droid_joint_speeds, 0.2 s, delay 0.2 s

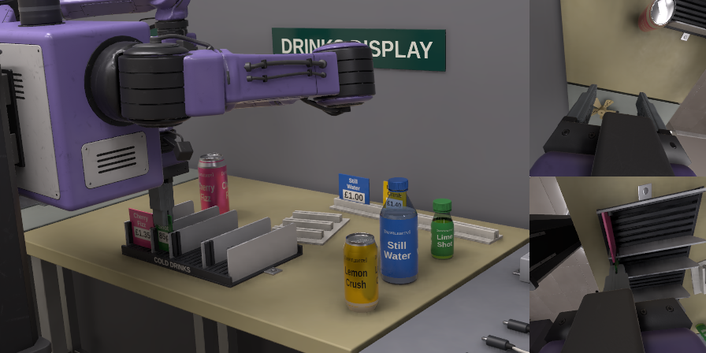R joints 87 23 79 139 -69 -101 55, 224 -22 84, 0 0 -100, 100 5 0, 2. L joints 119 55 71 105 -37 -111 -3, 490 246 243, 1 0 -100, -100 -7 -1, 73. Torso joints 785. Base. Camera -572 -1102 494, 67 70 -25, 71 -70 -6

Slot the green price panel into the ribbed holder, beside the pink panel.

[0.00, 0.01, 0.00, 0.01, 0.00, 0.00, 0.00, 1.00, 0.00, 0.00, 0.00, 0.00, 0.00, 0.00, 0.00, 0.22, -0.001, 0.000, 0.000, 0.00]
